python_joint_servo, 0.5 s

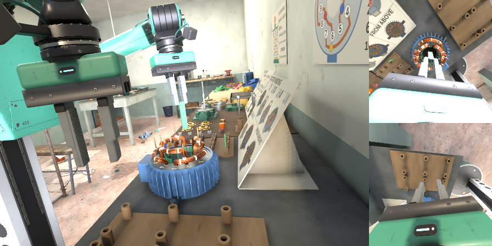R joints 104 60 -101 105 -83 89 -61, 568 -344 1033, 1 0 -100, -96 -26 -1, 32. L joints 107 16 -103 90 104 -74 20, 602 -25 1050, 8 -12 -99, -78 -62 1, 14. Torso joints 634. Base. Camera 749 -571 1122, -25 94 -23, 97 22 -13
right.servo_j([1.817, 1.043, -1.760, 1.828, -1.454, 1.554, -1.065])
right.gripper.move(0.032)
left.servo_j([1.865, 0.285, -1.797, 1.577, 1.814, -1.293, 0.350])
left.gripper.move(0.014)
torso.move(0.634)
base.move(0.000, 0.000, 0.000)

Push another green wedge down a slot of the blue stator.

right.servo_j([1.817, 1.043, -1.760, 1.829, -1.454, 1.553, -1.064])
left.servo_j([1.768, 0.250, -1.844, 1.576, 1.741, -1.202, 0.229])
left.gripper.move(0.000)
